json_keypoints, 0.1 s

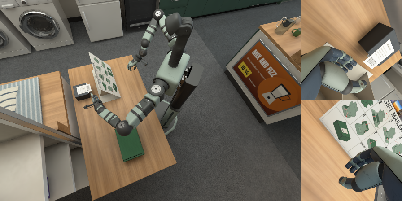R 395 -59 132, 2 1 -100, 67 74 2, 20, tips 13 23 105, 17 56 105, 3 56 105, -11 56 102. L 553 332 149, 82 -57 -1, 1 0 100, 36, tips 13 -15 105, 17 -63 105, 4 -64 105, -10 -65 102. Base. Camera 4 635 1197, 9 -41 -91, -91 -41 9
{"right": {"points": [392.2, -60.6, 252.3, 381.2, -73.8, 131.8, 408.3, -43.9, 132.8], "thumb": [12.9, 23.1, 104.6], "index": [17.3, 56.0, 105.4], "middle": [3.5, 56.2, 105.3], "ring": [-10.5, 56.4, 102.4]}, "left": {"points": [454.7, 400.0, 150.1, 553.5, 331.6, 177.4, 553.2, 331.7, 121.2], "thumb": [12.8, -14.7, 104.7], "index": [17.3, -63.2, 105.5], "middle": [3.5, -63.8, 105.1], "ring": [-10.4, -64.7, 102.4]}, "base": [0.0, 0.0, 0.000]}

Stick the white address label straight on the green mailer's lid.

{"right": {"points": [391.4, -57.3, 252.8, 380.4, -71.0, 132.4, 407.5, -41.1, 133.3], "thumb": [12.9, 22.4, 104.7], "index": [17.3, 55.1, 104.9], "middle": [3.4, 56.9, 105.4], "ring": [-10.5, 56.0, 102.4]}, "left": {"points": [453.8, 403.0, 149.3, 552.6, 334.6, 177.0, 552.3, 334.6, 120.6], "thumb": [12.8, -15.0, 103.9], "index": [17.3, -63.3, 105.4], "middle": [3.5, -64.5, 105.1], "ring": [-10.5, -64.5, 102.4]}, "base": [-0.2, 0.6, 0.002]}
